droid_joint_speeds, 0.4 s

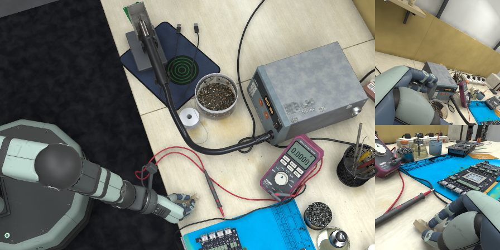R joints 110 32 -3 98 0 47 50, 549 -420 11, 66 25 -70, 35 -94 0, 1, tips 13 29 104, 13 48 105, 5 36 61, -8 34 54. L joints 143 46 27 104 -18 -17 24, 543 105 382, -7 -97 -23, -99 4 14, 81, tips 13 10 103, 18 -89 104, 3 -89 105, -11 -90 102. Torso joints 679. Camera 461 -758 1355, 11 37 -92, 94 -33 -3

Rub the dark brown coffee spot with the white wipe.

[-0.01, 0.00, -0.01, -0.04, -0.02, -0.03, -0.01, 0.99, 0.000, 0.000, 0.000, 0.000, 0.000, 0.000, 0.000, 0.000, 0.000, 0.000, 0.000, 0.000, 0.00, 0.00, 0.00, 0.00, 0.00, 0.00, 0.00, 0.00, 0.000, 0.000, 0.000, 0.000, 0.000, 0.000, 0.000, 0.000, 0.000, 0.000, 0.000, 0.000, 0.000]
